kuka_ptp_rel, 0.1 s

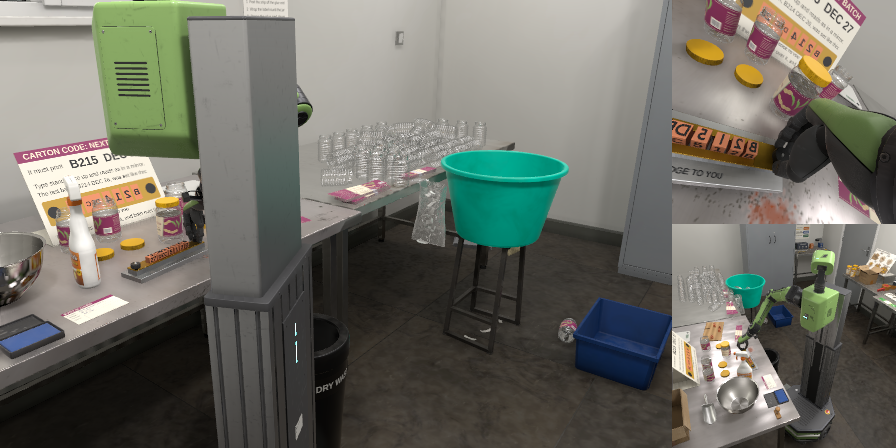R joints -44 60 100 -36 88, 280 -503 46, 2 -2 -100, 79 -61 3, 17, tips 14 30 124, 24 62 126, 6 62 125, -10 41 62. Torso joints 790. Base. Camera -455 881 614, 21 -92 -33, -97 -23 -1

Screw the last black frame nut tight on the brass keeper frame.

PTP_REL {A1 4.16, A2 -3.84, A3 0.96, A4 -10.49, A5 3.79}
GRIP(1.7)
SET_ring({ring_x 0.0, ring_y 0.0, ring_z -1.7})
